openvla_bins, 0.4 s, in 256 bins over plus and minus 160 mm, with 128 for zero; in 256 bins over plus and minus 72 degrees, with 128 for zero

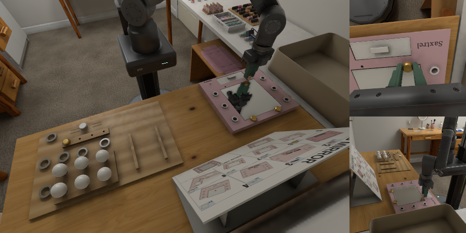R 334 -188 738, 3 59 81, 93 -32 20, 22. Base. Camera 553, -3 -59 -81

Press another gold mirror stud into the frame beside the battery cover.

128 133 135 128 128 128 0 128 128 128
